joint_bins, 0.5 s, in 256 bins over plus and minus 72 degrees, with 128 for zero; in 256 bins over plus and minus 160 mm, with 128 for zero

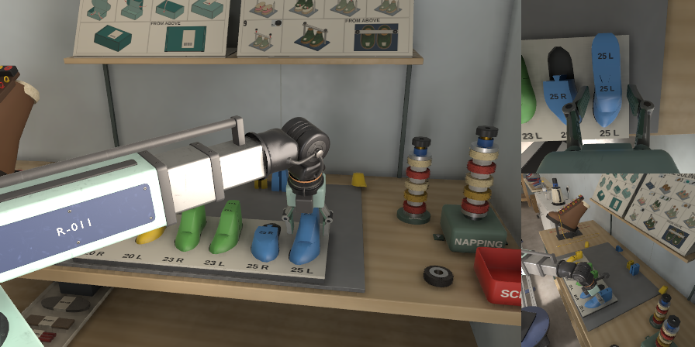R joints 11 94 65 65 14 -80 -48, 692 -72 67, 28 19 -94, 59 -81 1, 62. Torso joints 531. Base. Camera 38 -641 532, 63 68 -37, 73 -68 -2

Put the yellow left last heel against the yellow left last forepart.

128 132 129 129 128 124 129 165 128 128 128 128
